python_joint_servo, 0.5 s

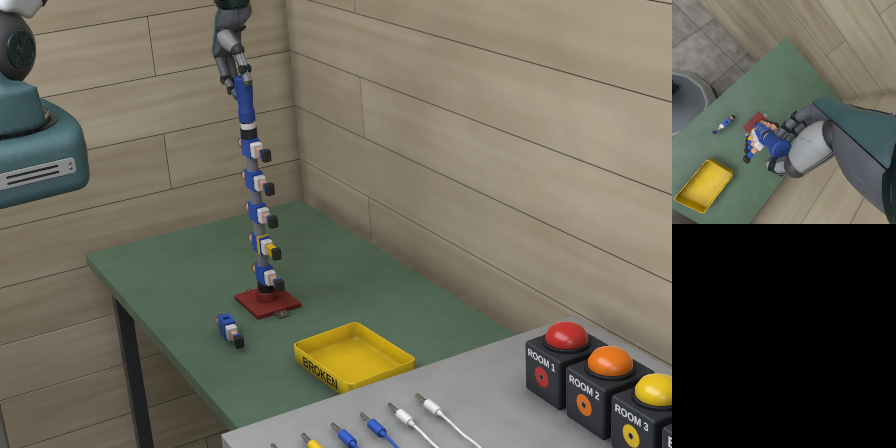R joints -31 44 81 54 -57, 538 266 1121, -1 -60 -80, 3 80 -60, 35, tips 15 21 124, 22 70 126, 4 71 125. Torso joints 832. Base. Camera -279 -1469 1600, 46 81 -37, 85 -52 -8
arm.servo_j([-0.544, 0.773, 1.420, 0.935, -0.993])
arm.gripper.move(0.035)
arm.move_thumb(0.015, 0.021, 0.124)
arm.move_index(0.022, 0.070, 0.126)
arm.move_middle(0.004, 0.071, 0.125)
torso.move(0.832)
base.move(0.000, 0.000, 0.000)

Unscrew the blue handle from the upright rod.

arm.servo_j([-0.572, 0.675, 1.601, 0.863, -2.134])
arm.gripper.move(0.020)
arm.move_thumb(0.016, 0.037, 0.121)
arm.move_index(0.021, 0.060, 0.123)
arm.move_middle(0.005, 0.065, 0.124)
